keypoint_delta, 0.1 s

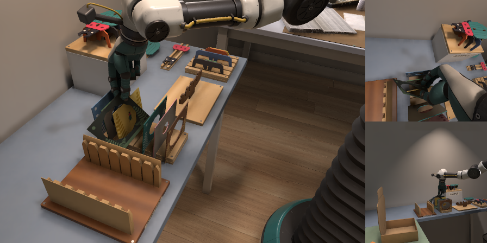R -124 416 573, 5 91 -41, -49 38 78, 11, tips 15 34 124, 24 60 125, 6 60 125, -10 40 66, -21 39 60. Base. Camera 540, 3 65 76, 100 -4 0

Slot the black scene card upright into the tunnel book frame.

R500500500496503506504497494t500504500i500495500m500495500r500500500l499500499 B500500500
